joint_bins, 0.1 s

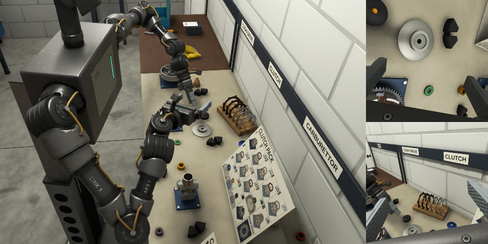R joints 36 24 -38 139 -42 -36 -116, 439 27 438, 45 89 -7, 89 -44 15, 110. L joints 43 82 -77 116 -28 -6 -50, 415 398 149, 39 -42 -82, 21 -83 52, 110. Torso joints 928. Base. Camera 482 -863 1105, -7 75 -65, 99 11 3

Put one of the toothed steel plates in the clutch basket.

128 128 128 128 128 128 128 255 136 118 133 116 111 126 162 255 128 128 128 128
